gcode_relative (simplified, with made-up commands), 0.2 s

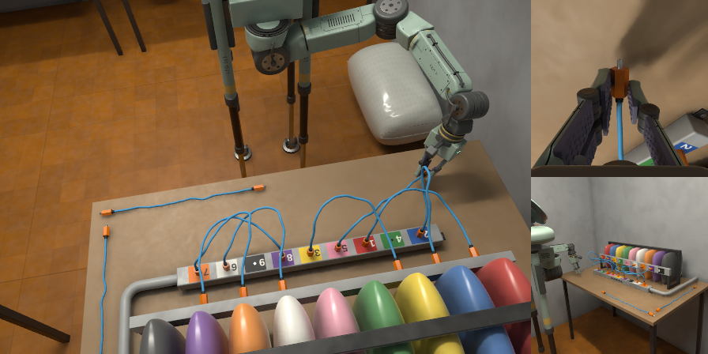R 630 388 58, 13 -21 -97, 86 52 1, 16. Base. Camera 1200 -120 1078, -53 4 -85, 16 99 -5

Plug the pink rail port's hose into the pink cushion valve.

G91 G1 X4.7 Y-8.1 Z49.5 A1.3 B-0.5 C-6.9 S0.0
